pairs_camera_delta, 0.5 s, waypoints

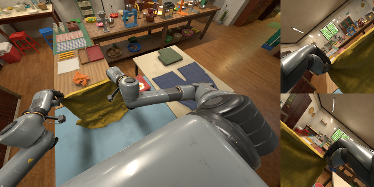R -164 -86 549, -31 10 95, -49 -87 -7, 0, tips 15 51 118, 24 53 123, 6 59 124, -13 52 121. L -408 24 479, -17 5 98, 28 96 0, 0, tips 16 -43 122, 24 -56 125, 6 -57 125, -13 -50 121. Base. Camera 771, 0 -55 -83

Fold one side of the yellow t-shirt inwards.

R: position x=+0 y=-28 z=-43 thumb thumb_x=+6 thumb_y=+17 thumb_z=-9 index index_x=-1 index_y=-14 index_z=-7 middle middle_x=+0 middle_y=-9 middle_z=-4 ring ring_x=+0 ring_y=+1 ring_z=+0 | L: position x=+0 y=-27 z=-43 thumb thumb_x=+5 thumb_y=-27 thumb_z=-14 index index_x=-2 index_y=+20 index_z=-9 middle middle_x=+0 middle_y=+10 middle_z=-4 ring ring_x=+0 ring_y=-1 ring_z=+0 | base forward=+0 left=+0 turn_left=+0.0
